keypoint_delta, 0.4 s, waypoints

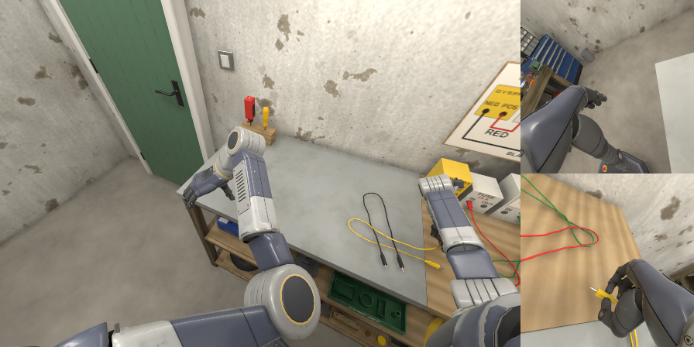R 595 645 304, 13 99 7, 56 -1 -83, 0, tips 17 35 107, 19 57 108, 7 44 63, -10 42 57, -22 41 51. L -145 490 376, 1 100 1, 100 -1 3, 96, tips 15 12 123, 21 -106 124, 4 -106 125, -13 -107 122, -28 -104 102. Base. Camera 687, 0 72 70, 100 0 0

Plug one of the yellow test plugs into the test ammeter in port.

R522491500492501499496500517t503522484i504480486m500501500r500501499l500501499 L501500500499501500499500501
